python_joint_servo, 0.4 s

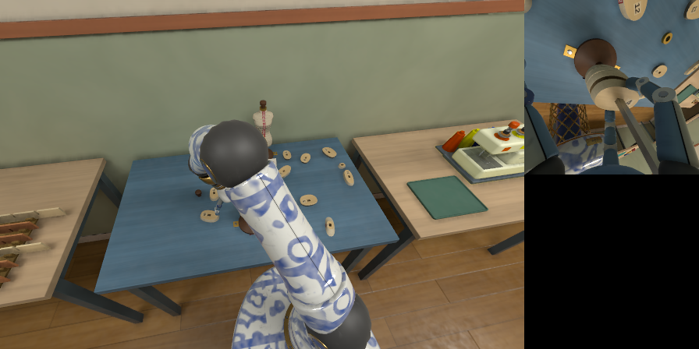R joints -39 38 -11 103 -19 55 132, 461 128 134, -1 -44 -90, 1 -90 44, 105, tips 0 -111 127, 31 14 149, -32 15 149. Torso joints 541. Base. Camera 17 140 802, 65 -10 -76, -15 -99 0
arm.servo_j([-0.676, 0.666, -0.184, 1.790, -0.337, 0.967, 2.309])
arm.gripper.move(0.105)
arm.move_thumb(0.000, -0.111, 0.127)
arm.move_index(0.031, 0.014, 0.149)
arm.move_middle(-0.032, 0.015, 0.149)
torso.move(0.541)
base.move(0.000, 0.000, 0.000)

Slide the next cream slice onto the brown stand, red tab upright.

arm.servo_j([-0.676, 0.693, -0.185, 1.793, -0.337, 0.933, 2.318])
arm.gripper.move(0.090)
arm.move_index(0.019, 0.012, 0.147)
arm.move_middle(-0.020, 0.013, 0.146)
